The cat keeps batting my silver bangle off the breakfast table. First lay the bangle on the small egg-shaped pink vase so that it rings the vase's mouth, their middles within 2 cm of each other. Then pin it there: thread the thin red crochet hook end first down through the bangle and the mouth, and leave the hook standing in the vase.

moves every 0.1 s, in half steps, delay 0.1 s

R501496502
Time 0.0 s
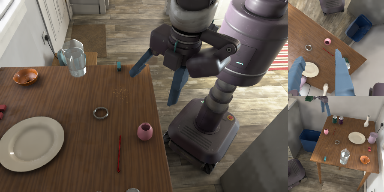C548 R526604341500600500579500438116e561501382

R503504503
R501516502e499522498
R502532501e499538498
R501544502e499548498
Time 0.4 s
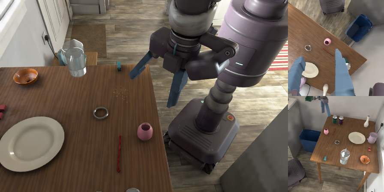C548 R526607341500600500579500438116e561503381

R501546502e499548498
R504540501e499544498
R501536502e499542498
R499534502e498540499
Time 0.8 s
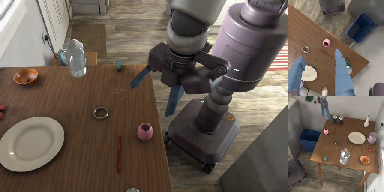C548 R526617341500600501579500438116e561512381

R502532501e499540498
R501520502e500534500
hold
hold
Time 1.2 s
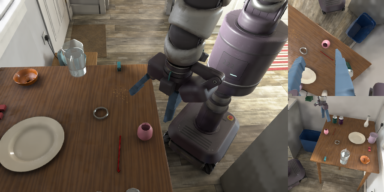C548 R526624341500600500579500438116e561520381

hold
R502500501
hold
R494502507500498500460
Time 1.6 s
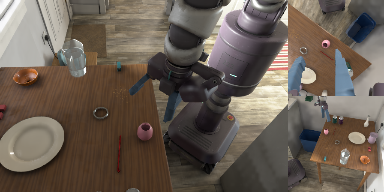C548 R526624341500600500579500438116e561520382

R476516518498496499460
R458530530496492499460
R443542542496488499500
R433548548496488501500
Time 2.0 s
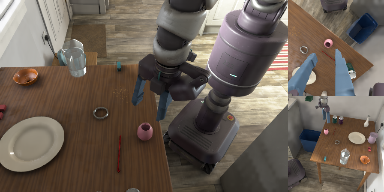C548 R520629345501600499581498442072e557523384

R429548545494488500500
R429546545493486502500
R431548547495486503500
R433548548496486501500
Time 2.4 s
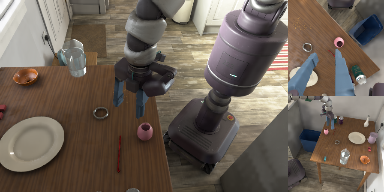C548 R502642357503600495588495452072e542535392

R431546545496488501500
R431548547495488503500
R429546545493486502500
R435548546495488503500
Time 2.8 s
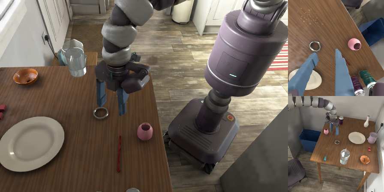C548 R487653366505600492592493461072e530550398

R438544543495488503500
R449536535495490503500
R462524525498494501500
R479516515498496501500
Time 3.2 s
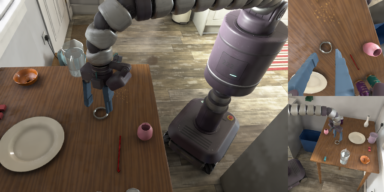C548 R475661374505599490594492468072e523561403

hold
hold
hold
hold
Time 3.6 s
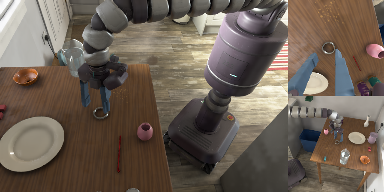C548 R474663375505599489595492470072e521566405

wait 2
R502494501
hold
R502494501
hold
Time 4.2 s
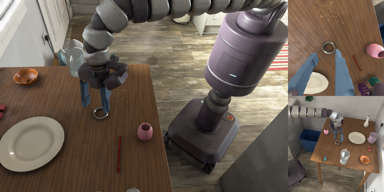C548 R473662375505599489595492469072e521566405

hold
R508518500502494501500
R511540499502488501500
R511546499500488500500
R506534500500492500500
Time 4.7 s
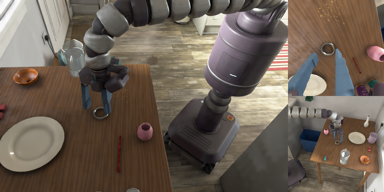C548 R475667375505599490596492474072e521569404

R504522501
R504516501
R504508501
hold
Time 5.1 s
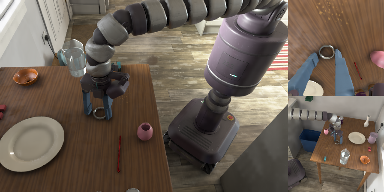C548 R475674375506599490597492477072e521574404

hold
R504502501
R504504501
R504506501
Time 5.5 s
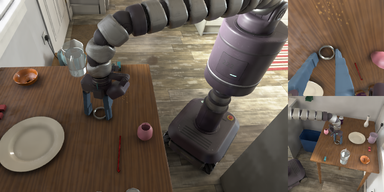C548 R475674375505599490597493477072e521574404

hold
hold
R504506501500500500490
hold
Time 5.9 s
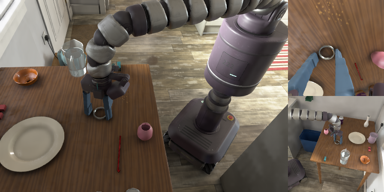C548 R475674375505599491597493477072e521575404

hold
hold
R506504500498500499497
R506500500
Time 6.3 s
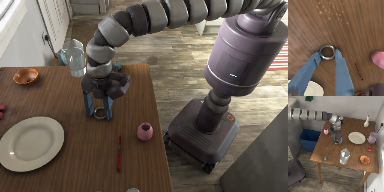C548 R475674375505599491597493477063e521574404

R506496500
R504494499
R502476499
R500450500e505482497
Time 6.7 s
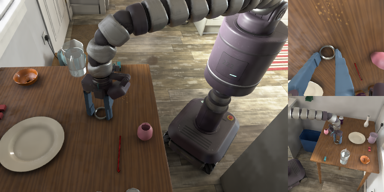C548 R476674375505599490597493477062e521571404

R500426500500498500500e502460501
R507416498500496500500e504446499
R516420496500496500500
R529440485500496500500
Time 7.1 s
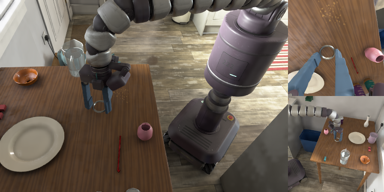C548 R475660374505599490597493478062e523562405

R544460477
R562476465501496498500
R579486456
R588492452502496499500
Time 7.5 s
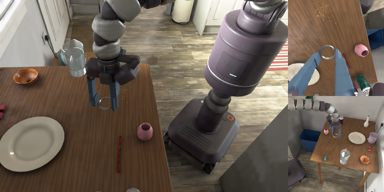C548 R487652368505599490598493482062e531545401

R593496451501496498500
R589494450501496498500
R588496454501496498500
R579496454500496500500
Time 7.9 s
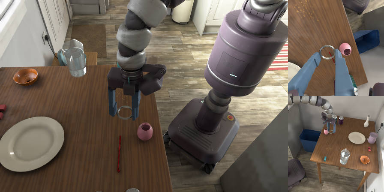C548 R504651359505599491598493484062e539539395

R568496465501496498500
R547496474
R527496485
R514496496499500498500
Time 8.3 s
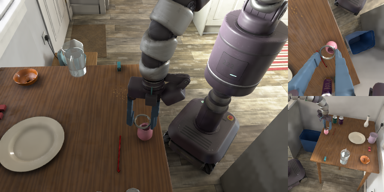C548 R519651351505599491599494486062e548535389

hold
hold
hold
R504512501498500499500
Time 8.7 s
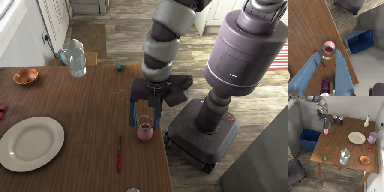C548 R520651350506599491599492486062e548535389

R506528500
R506530500
R504524501
R502520501
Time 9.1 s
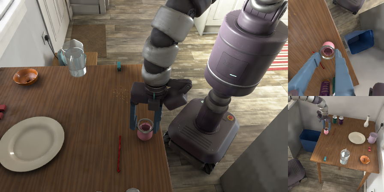C548 R520657350507599490599492486062e547539388

R502516501
R502508501
hold
hold
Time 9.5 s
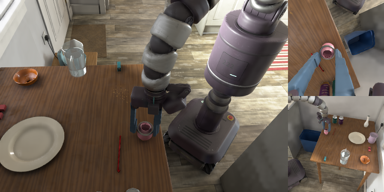C548 R520660350507599490599492486062e547541388

R500496500500500500512
hold
hold
hold
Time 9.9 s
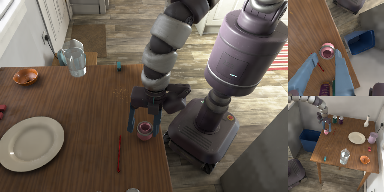C548 R520660350507599490599492486074e547541388

R504486501
R506468500
R504452501499498502500
R500444500499494502500
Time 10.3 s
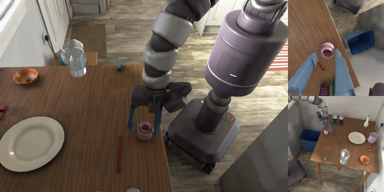C548 R521657350507599490599492486074e547539388

R490450499501492502500
R474464497501494502500
R454484495501494502500
R427498492499492504500
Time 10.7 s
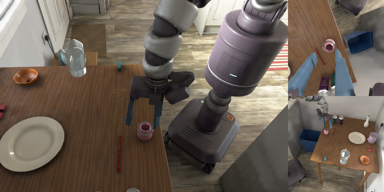C548 R518648350505599491599494491074e548533389

R417514491499492504500
R416534489500492506500
R426548490500490506500
R432554491498490506500
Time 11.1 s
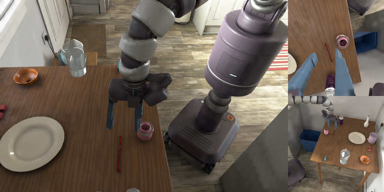C548 R501651347504600491600496497074e540545387

R446546493498494506500
R464534494498496506500
R482518497
hold
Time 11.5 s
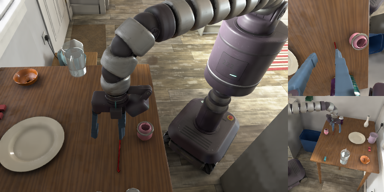C548 R488661345501600491600499503074e533566385

hold
hold
hold
hold
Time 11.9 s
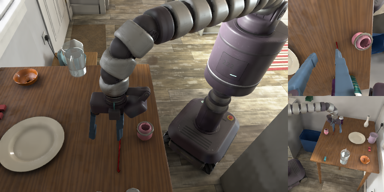C548 R488662345501600491600499503074e533566385

R502520499500500500460
R504542499501500502460
R504546499501500502460
R502530499
